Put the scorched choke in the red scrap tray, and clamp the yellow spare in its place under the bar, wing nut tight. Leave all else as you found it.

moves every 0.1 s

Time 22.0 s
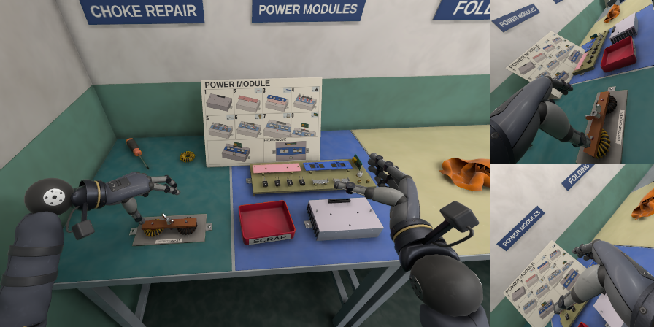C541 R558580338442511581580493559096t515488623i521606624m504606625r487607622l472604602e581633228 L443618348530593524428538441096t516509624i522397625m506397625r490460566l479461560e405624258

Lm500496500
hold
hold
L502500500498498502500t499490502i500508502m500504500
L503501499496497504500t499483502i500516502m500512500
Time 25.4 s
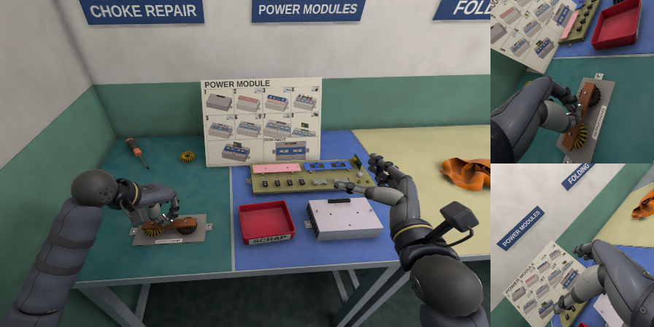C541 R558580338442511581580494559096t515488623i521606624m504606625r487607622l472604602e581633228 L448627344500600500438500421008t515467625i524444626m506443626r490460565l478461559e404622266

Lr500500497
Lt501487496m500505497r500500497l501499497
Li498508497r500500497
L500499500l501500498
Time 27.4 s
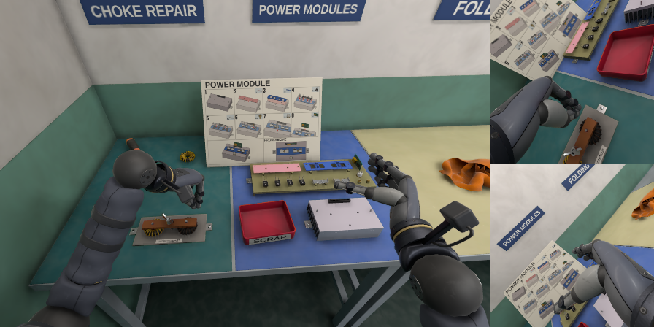C541 R558580338442511581580493559096t515488623i521606624m504606625r487607622l472604602e581633228 L466620350500600500447500415000t515457624i524450625m506449625r491460563l479461557e417621280

L491499496504502498500l500500498
L483498492506503495500r499499498l500499499
L476497488509504493500
L470497485511505491500r500499500l500499500
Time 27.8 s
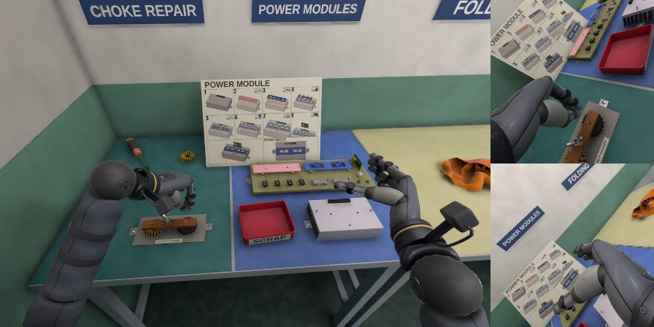C541 R558580338442511580580494559096t515488623i521606624m504606625r487607622l472604602e581633228 L461619348506600507444509418000t515457624i524449625m507449625r490460560l479460555e410623271

L467497483513506490500
L469497484512506491500
L474497487510505493500e490503462
L481498492507504495500
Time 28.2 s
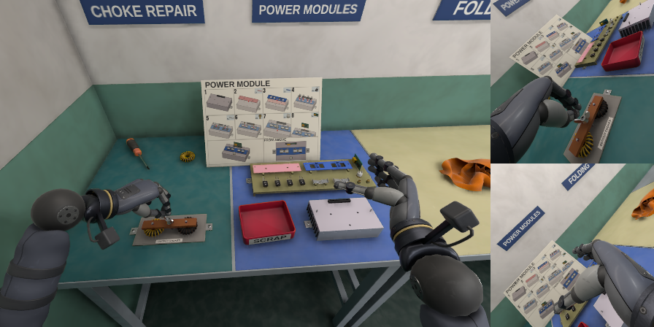C541 R558580338442511580580493559096t515488623i521606624m504606625r487607622l472604602e581633228 L447617341521594525440533427000t515457624i524449625m507449625r490459560l479459555e403625251

L488499495505503496500
hold
L499500499
L500500500
hold
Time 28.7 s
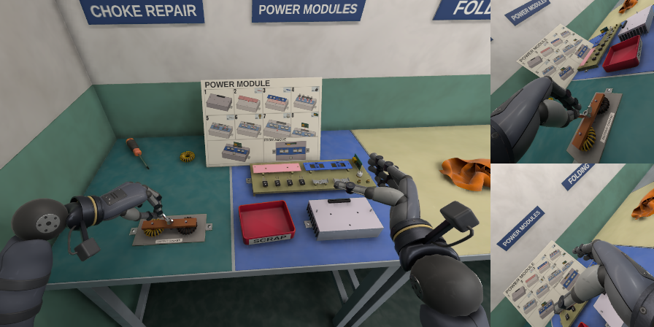C541 R558580338442511581580493559096t515488623i521606624m504606625r487607622l472604602e581633228 L444617340526592528439538430000t515457624i524449625m507449625r490459560l479459555e402625247

Lt501497499
Lt511493498i501493502m500496502r500500501
Lt534481490i506457502m501473506r500503515l501503504
Lt545467477i507428488m501434501r497483549l498498528
Lt536458464i501425473m498417485r491432555l490468548
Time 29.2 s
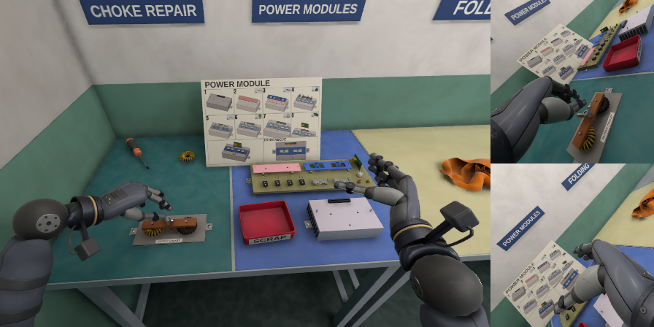C541 R558580338442511581580493559096t515488623i521606624m504606625r487607622l472604602e581633228 L444617340525592528439538430004t538447620i528423629m507432630r491462570l479462558e402625247

Lt509456459i498450471m497430471r492399523l482422530
Lt495470471i496478481r496418491l483421501
Lt493486487i498496496m499491492l490459489
Lt499501501i495511511m499508507l499491494
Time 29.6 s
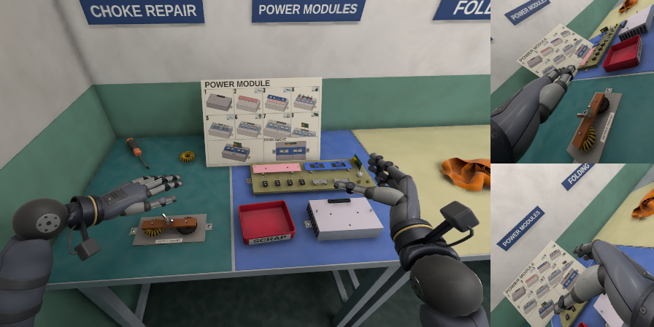C541 R558580338442511581580493559096t515488623i521606624m504606625r487607622l472604602e581633228 L444617340525592528439538430028t559398575i527359600m505350605r483362604l461383591e402625247

Lt498514510i490540526m499548521r500518511l500506505
Lt489528513i491571526m500589501r503570513l504535512
Lt476540507i496577512m502590463r506595479l513569494
Lt469543496i499549501m502554454r507573453l514566467
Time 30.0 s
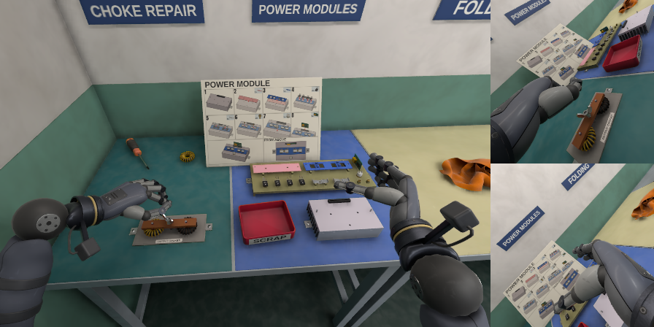C541 R558580338442511581580494559096t515488623i521606624m504606625r487607622l472604602e581633228 L444617340525592528439538430000t551417588i517414629m504424620r485409620l466407603e402625247

Lt477530493i500518497r503529453l504538459
Lt486515496i500507498m500503491r501504478l505509472
Lt493506497i501504499m500501494r500500492
L500501500t497501498i501504499m500500495l502500496
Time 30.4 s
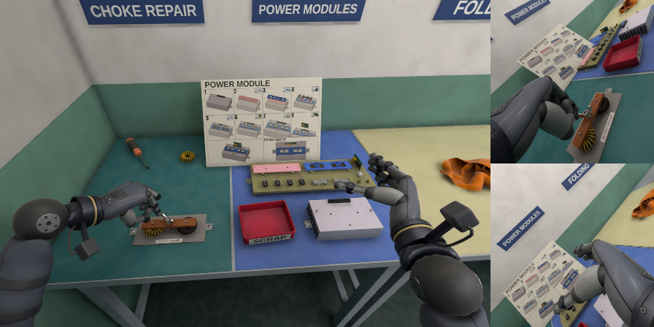C541 R558580338442511581580493559096t515488623i521606624m504606625r487607622l472604602e581633228 L444617340525592528439538430000t523454582i517450625m506457578r490460567l477461561e402625247

L501507500t498502499
L502514500t499501499
L502519499t499501499
L502520499
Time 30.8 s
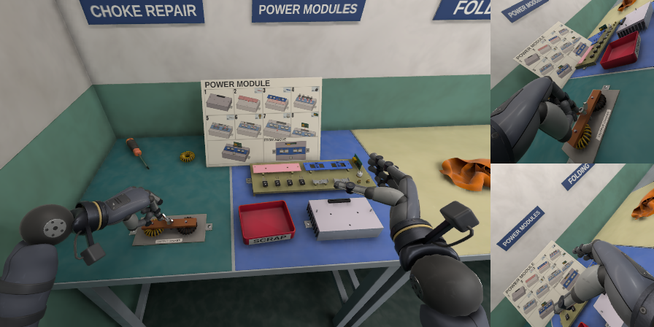C541 R558580338442511581580493559096t515488623i521606624m504606625r487607622l472604602e581633228 L445622340525593528439538430000t521456581i518451625m506457575r490460566l478461560e403626244

L501517500
L501511500
L505505499
L509501499
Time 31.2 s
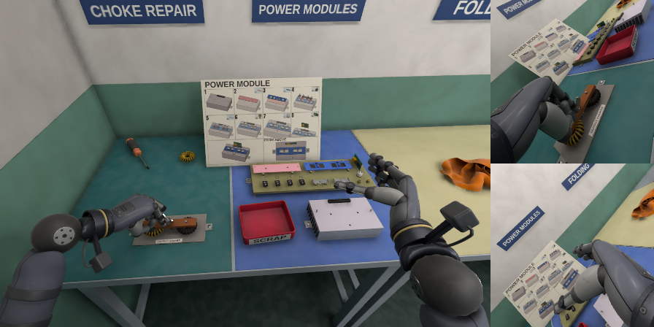C541 R558580338442511581580493559096t515488623i521606624m504606625r487607622l472604602e581633228 L446627340525592528439538430000t521456580i518452625m506457575r490460566l478461560e405627241

L511500501
L511500504
L511500507
L510500509
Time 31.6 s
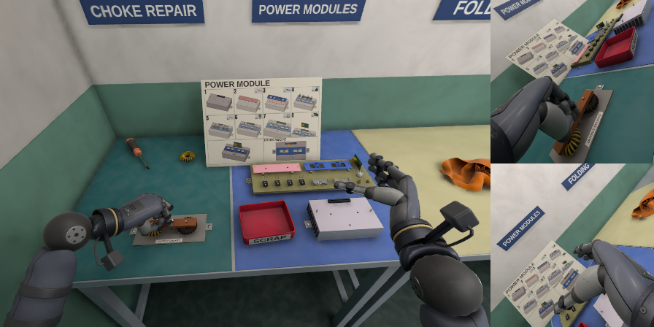C541 R558580338442511581580493559096t515488623i521606624m504606625r487607622l472604602e581633228 L450627341525593528439538430000t521456580i518456623m506457575r490460566l478461560e407628244

L509501509
L506500509i499495502
L502500510i499495501e506502509
L499500510i499499500
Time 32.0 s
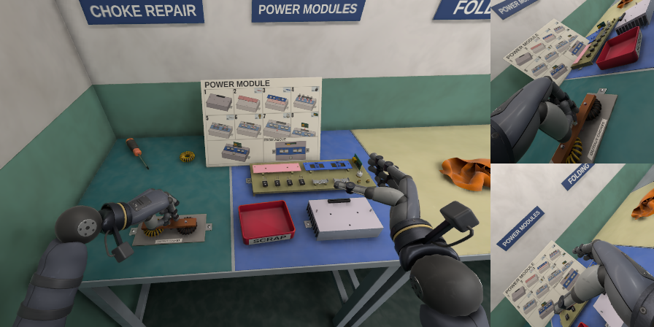C541 R558580338442511581580494559096t515488623i521606624m504606625r487607622l472604602e581633228 L453627344525593528439538430000t521456580i517452625m506457575r490460566l478461560e409628248

L494500510
L489500509
L481499504i500498501
L475500497
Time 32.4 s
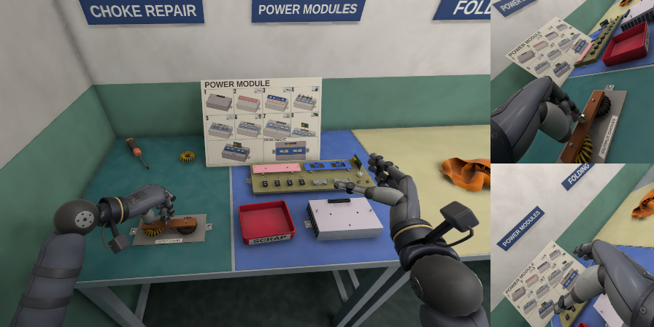C541 R558580338442511581580494559096t515488623i521606624m504606625r487607622l472604602e581633228 L448627348525592528439538430000t521456580i517454624m506457575r490460566l478461560e407627250

L479500488
L488499482
L502499481
L513500484
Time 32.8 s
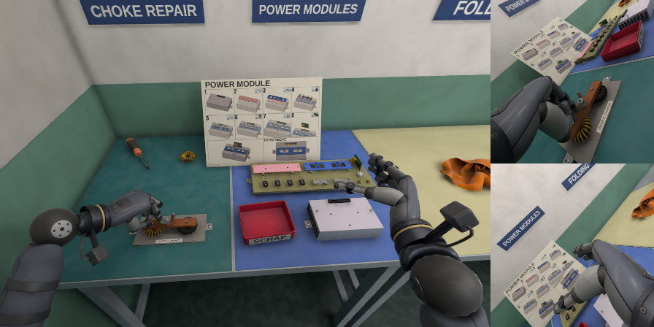C541 R558580338442511580580493559096t515488623i521606624m504606625r487607622l472604602e581633228 L442627343525592528439538430000t521456580i517452625m506457575r490460566l478461560e404626243

L516500491
L514499497
L511499501
L509499503
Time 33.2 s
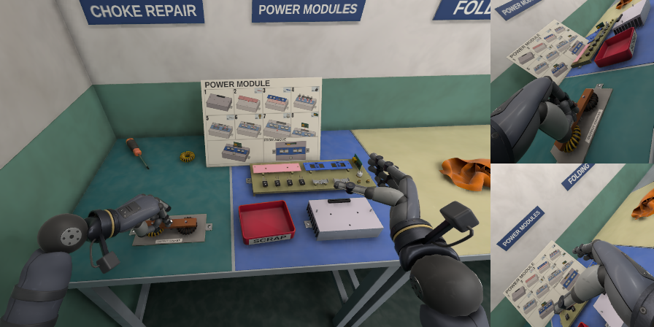C541 R558580338442511581580493559096t515488623i521606624m504606625r487607622l472604602e581633228 L449627340525592528439538430000t521456580i517452625m506457575r490460566l478461560e406627242

L505496503
L502491501e503501506
L500485500
L500481500
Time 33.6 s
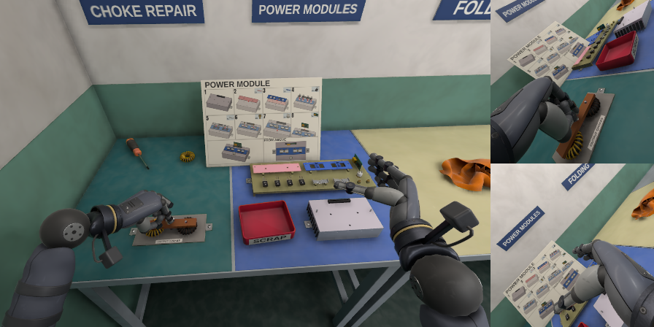C541 R558580338442511581580493559096t515488623i521606624m504606625r487607622l472604602e581633228 L450624340525593528439538430000t521456580i517452625m506457575r490460566l478461560e407628245

L500483500
L500489500
L500494500
hold
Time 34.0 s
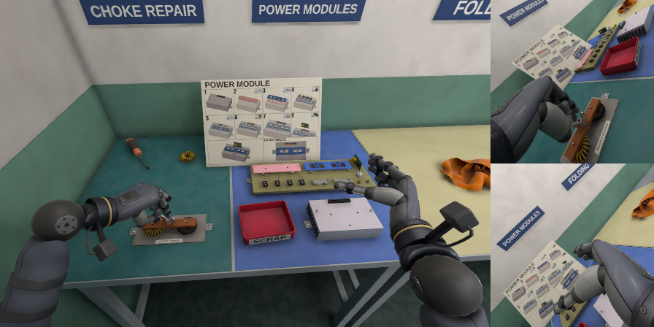C541 R558580338442511581580494559096t515488623i521606624m504606625r487607622l472604602e581633228 L450618341525593528439538430000t521456580i517452625m506457575r490460566l478461560e405627248

hold
hold
Lt500500502i499497501
Lt499501516i499483504m500499511
Lt497518537i501468504m499489531
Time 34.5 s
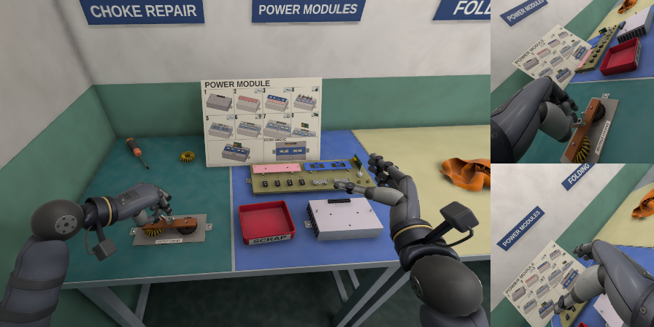C541 R558580338442511581580494559096t515488623i521606624m504606625r487607622l472604602e581633228 L450618341525592528439538430000t521456590i516442627m506457582r490460566l478461560e405627248

Lt495546540i503454500m499461546
Lt496550526i505464498m501441537l501500500
Lt497536507i506472495m502449517
Lt499517498m501477502
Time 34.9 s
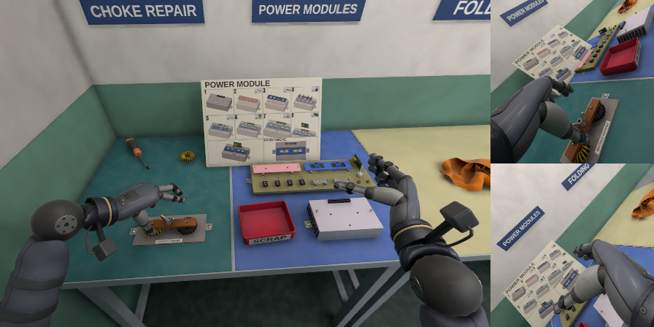C541 R558580338442511581580493559096t515488623i521606624m504606625r487607622l472604602e581633228 L450618341525593528439538430093t516507625i522398626m506398626r490460566l479461560e405627248

Lt499507498i502493498m500491499
hold
hold
Lt500501500
hold
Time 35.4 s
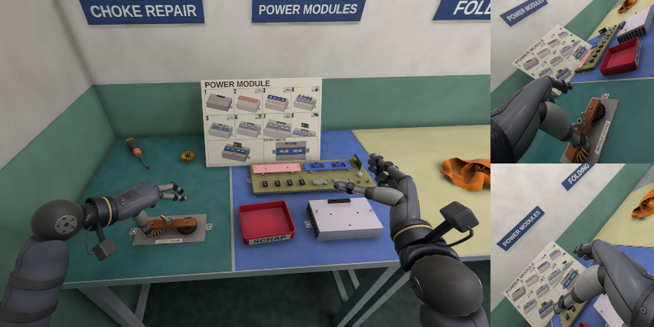C541 R558580338442511581580493559096t515488623i521606624m504606625r487607622l472604602e581633228 L450618341525592528439538430096t515512623i524394624m506394625r490460566l479461560e405627248

L500500501499498501500t500488501i500507501m500508500
L500501502497495502500t500488501i500512501m500513500
L500502503494492504500t500487500i500513500m500513500
L499502504491489505500t500488500i500511500m500512500
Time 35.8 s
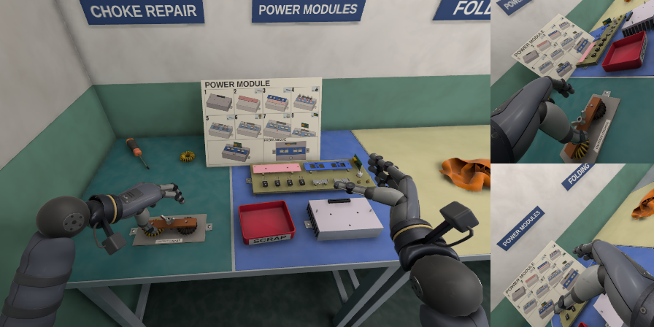C541 R558580338442511581580493559096t515488623i521606624m504606625r487607622l472604602e581633228 L450619341519595524444531423076t515498624i523408625m506407625r490460566l479461560e406627251

L499502505490487506500t500486500i500512500m500512500
L499503506489487506500t500487500i500513500m500512500
L500503506489486506500t500495500i500506500m500506500
L499503506489486506500t500497500i500505500m500505500
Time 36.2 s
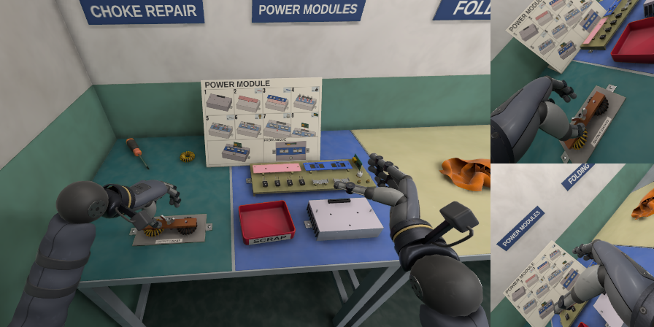C541 R558580338442511581580493559096t515488623i521606624m504606625r487607622l472604602e581633228 L449620343507599511460512409051t515486624i523420625m506419625r490460566l479461560e408625260

L499503505490488506500t500498500i500502500m500501500
L499503504492491505500t501485498i500508499m500507499r500499498l500500498
L500502502495494503500t500497500i500502500m500502500r500499500l500500499
Lt501487498i500508499m500508499r500500498l500500498
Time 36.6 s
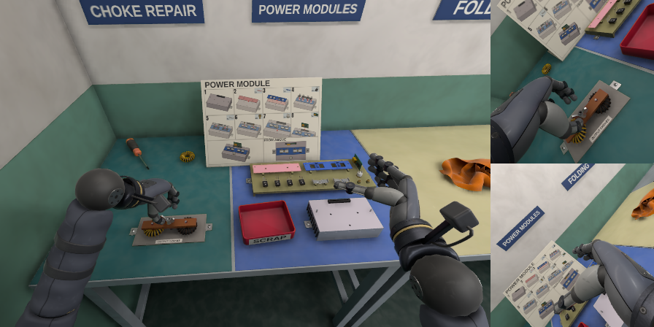C541 R558580338442511581580494559096t515488623i521606624m504606625r487607622l472604602e581633228 L448622344500600501471501404038t515478624i523425625m506424625r490459565l478461559e410624268

L500499500t500507501i500497501m500499501r500500501l500500501
L500499500500500500500
hold
hold
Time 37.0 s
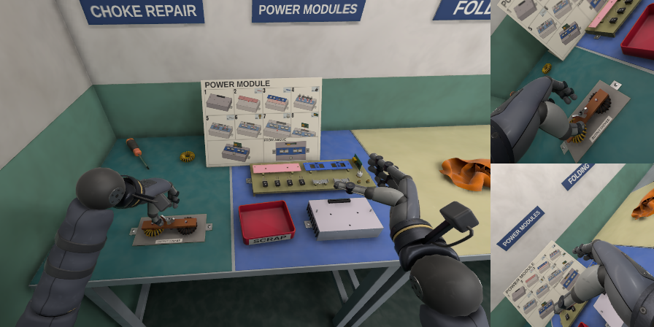C541 R558580338442511581580494559096t515488623i521606624m504606625r487607622l472604602e581633228 L448621344500600500471500404045t515483624i523423626m506423626r490460566l478461560e410624268

L500503500t500495500i500506500m500505500l501500500
L500505500500501500500
L500507499499501500500t500494500i500506500m500506500
L500509499499501500500t500496500i500507500m500505500
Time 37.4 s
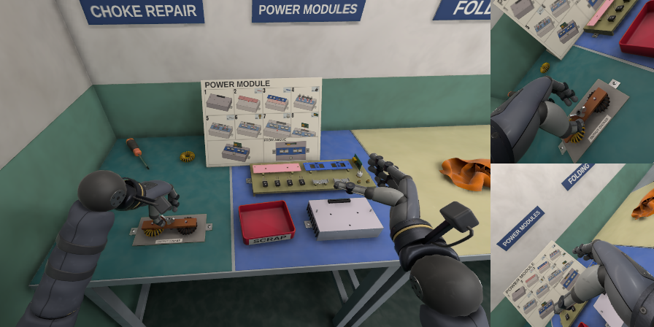C541 R558580338442511581580493559096t515488623i521606624m504606625r487607622l472604602e581633228 L448624344500600500471500404033t516478624i523429626m506429626r490459566l479461560e410624267

L500510500t500496500i500507500m500505500e503504494
L500509500t499496500i500507500m500506500
L500507500t499496500i500507500m500506500
L500505500t500496500i500507500m500506500
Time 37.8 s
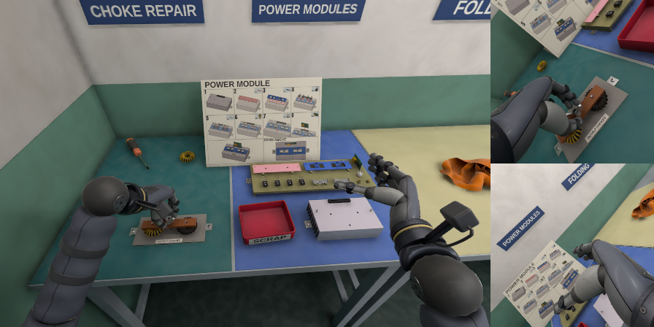C541 R558580338442511581580494559096t515488623i521606624m504606625r487607622l472604602e581633228 L448627344500600499470500405021t515473624i523439626m506436626r490459566l479461559e411625265

L500503500t500495500i500507500m500506500
Lt500495500i500507500m500506500
Lt500495500i500507500m500506500
Lt500499500i500504499m500506500
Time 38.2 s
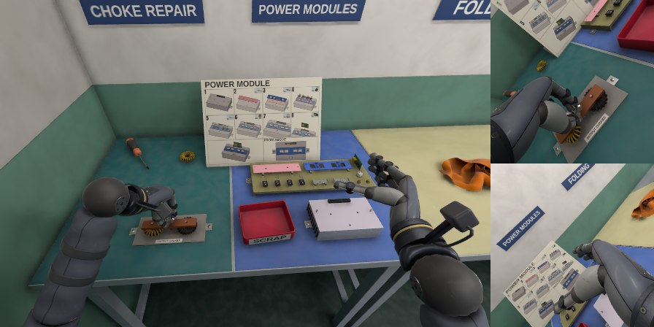C541 R558580338442511581580493559096t515488623i521606624m504606625r487607622l472604602e581633228 L448628344500600500470500405011t515469625i524444627m506443626r490459566l479461559e411626264

Li500502499m500506500
Lt501494498i499506497m500502498
Lt501487497i499507498m500503497r500500498l500500498
Lt502482495i498508497m500505496r500500497
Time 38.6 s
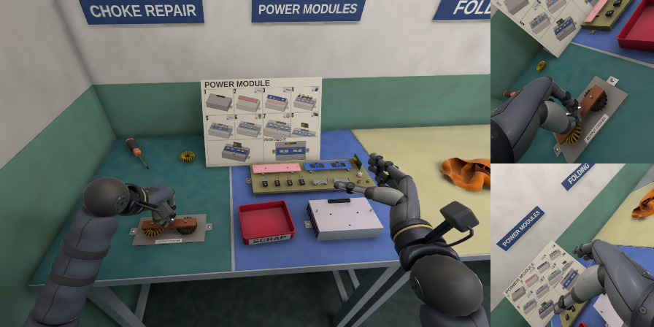C541 R558580338442511581580494559096t515488623i521606624m504606625r487607622l472604602e581633228 L449628344500600500470500405007t514469625i524448626m506444625r490459565l479461558e411626264

Lt502482495m500506497l501500497
L499499500t502485496m500507497r500500497
L500497500t502489497r500500497l501499497
L500493500
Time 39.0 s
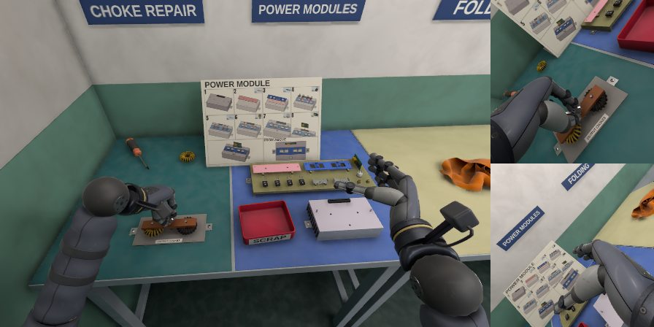C541 R558580338442511581580494559096t515488623i521606624m504606625r487607622l472604602e581633228 L449627344500600500470500405007t514467625i524447626m507444626r490460562l479461556e411626265

L500491500t502488497r500500497l500500498
L500489500t502487496l500500498
L501488500m499507497r500499497l500500498
L505489502500501500500t502486496l500499498
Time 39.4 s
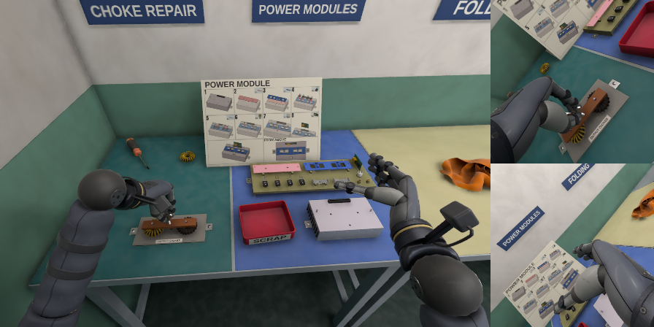C541 R558580338442511581580493559096t515488623i521606624m504606625r487607622l472604602e581633228 L449622344500600500470500405007t515468625i524448626m507444626r490459558l479460553e411624268

L511491504500502500500r500499498
L521494507500503500500r500499498l500499499
L529496510500504500500m499508496l500499499
L537498512500505500500t503485495r499499499
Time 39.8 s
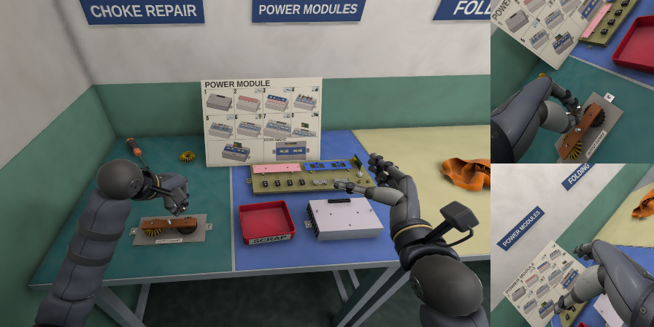C541 R558580338442511581580493559096t515488623i521606624m504606625r487607622l472604602e581633228 L459620348500600500465500406007t515468625i524448626m506444625r490458556l478459551e415623274

L542501514500505500500i498508497r499499499
L542507514500505500500
L539513513500505500500t502484495i498509497m500508496r500499500
L532520510500504499500i497509497
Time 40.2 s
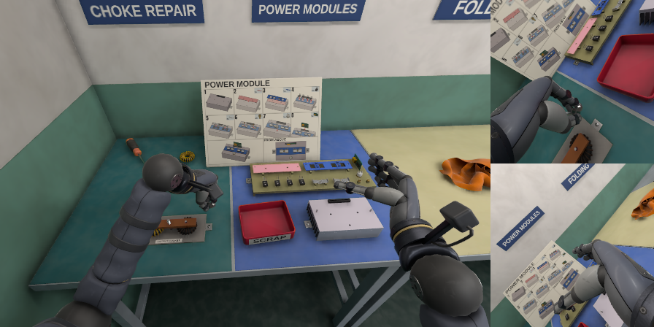C541 R558580338442511581580494559096t515488623i521606624m504606625r487607622l472604602e581633228 L477624354500600499458499409006t515467624i525448626m506444625r490457556l478458551e426623282

L524524508501503499500
L515526505501502500500
L509523503500502500500
L504517501
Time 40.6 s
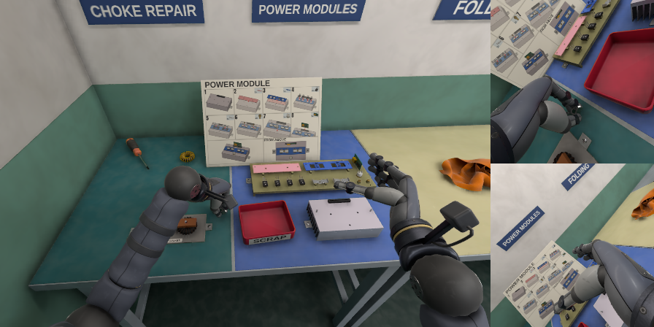C541 R558580338442511581580494559096t515488623i521606624m504606625r487607622l472604602e581633228 L483633356500600499455499411006t515467624i524448626m506444625r490457556l478458551e429624280

L501511500
L500506499
L500503500
hold
